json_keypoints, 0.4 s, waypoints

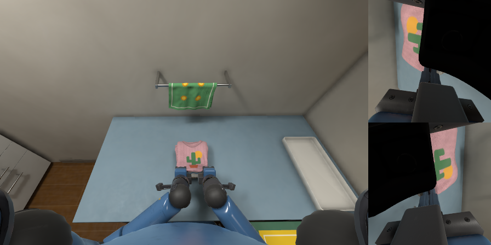R 363 -107 95, 67 0 -74, 74 1 67, 5. L 362 15 93, 67 1 -74, -74 0 -67, 6. Base. Head 0 52. Camera 106 0 801, 62 0 -78, 0 -100 0
{"right": {"points": [282.4, -106.7, 183.9, 353.2, -106.6, 86.1, 372.1, -106.5, 103.2]}, "left": {"points": [282.1, 14.3, 182.4, 352.9, 15.1, 84.6, 371.8, 15.2, 101.7]}, "base": [0.0, 0.0, 0.000], "head": [0.001, 0.901]}

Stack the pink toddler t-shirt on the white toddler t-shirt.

{"right": {"points": [281.9, -106.7, 183.5, 344.7, -106.7, 78.6, 379.3, -106.4, 109.7]}, "left": {"points": [282.4, 14.2, 183.0, 345.2, 14.8, 78.2, 379.8, 15.0, 109.3]}, "base": [0.0, 0.1, 0.000], "head": [0.001, 0.904]}
